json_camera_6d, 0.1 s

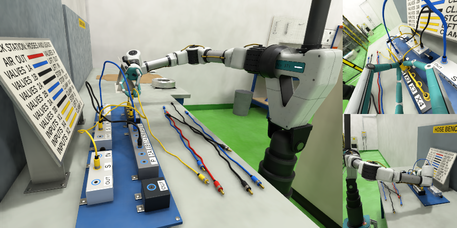R -168 -86 830, 12 74 -66, -60 58 55, 7, tips 0 -7 197, 13 8 200, -6 0 196. Base. Camera 354, 6 -94 -35
{"arm": {"position": [-0.168, -0.086, 0.830], "rotation": [-0.795, -0.328, -0.511, -0.595, 0.584, 0.551], "gripper": 0.007, "thumb": [0.000, -0.007, 0.197], "index": [0.013, 0.008, 0.200], "middle": [-0.006, 0.000, 0.196]}, "base": [0.000, 0.000, 0.000]}

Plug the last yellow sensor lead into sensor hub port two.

{"arm": {"position": [-0.179, -0.047, 0.834], "rotation": [-0.799, -0.352, -0.488, -0.591, 0.611, 0.527], "gripper": 0.003, "thumb": [0.000, 0.004, 0.193], "index": [-0.007, -0.007, 0.191], "middle": [0.008, -0.004, 0.191]}, "base": [0.000, 0.000, 0.000]}
